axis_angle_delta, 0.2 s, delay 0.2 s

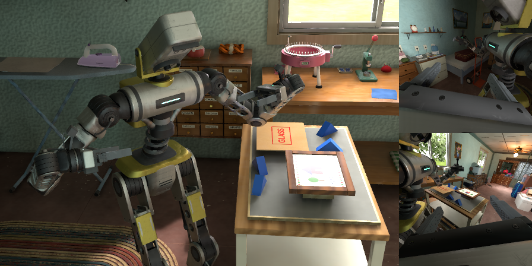R 286 -282 336, 13 99 -7, 93 -9 36, 110. L 262 232 352, -5 -100 -7, -98 6 -21, 110. Base. Camera 1403 -762 975, -74 50 -44, 57 82 -3

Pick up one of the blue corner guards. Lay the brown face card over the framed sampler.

right position: 0.0 0.0 0.0; rotation: 0.04 -0.12 -0.99 0.1
left position: 0.0 0.0 0.0; rotation: 0.14 0.02 -0.99 0.1
base: 0.0 0.0 13.4
